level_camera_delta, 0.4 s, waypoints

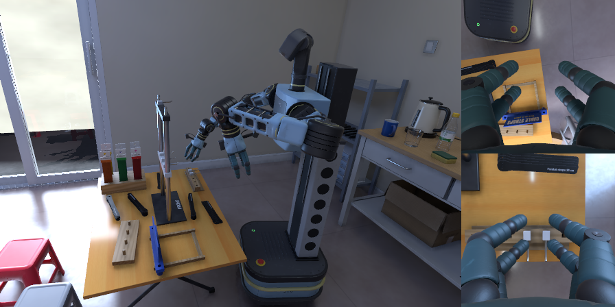R -202 704 1503, -45 88 -16, -34 0 94, 24, tips 18 -20 131, 19 20 131, -19 20 131, -19 -20 131. L 63 432 853, 30 95 6, 19 0 -98, 46, tips 19 31 131, 19 -31 131, -19 -31 131, -19 31 131. Base. Camera 1303, 3 40 91, 100 -6 0

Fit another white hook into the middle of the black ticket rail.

R516564528500500500500t500501501i500500500m500499500r500500500 L500500500500500500501t500500500i500500500m500499500r500500500 B500500500
